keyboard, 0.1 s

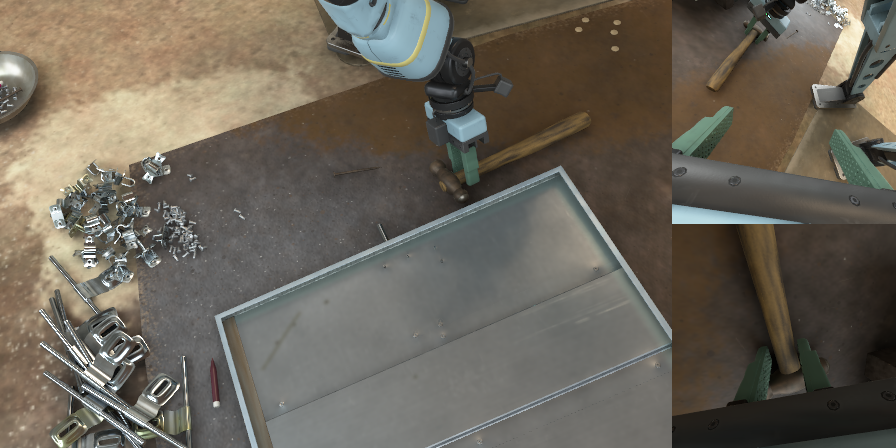R 107 1076 895, 15 95 -27, 44 -31 -84, 31. L 347 862 1189, -68 64 -35, -60 -23 76, 110. Camera 1103, -8 80 60, 100 10 0

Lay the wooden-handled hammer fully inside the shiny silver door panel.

R> x31
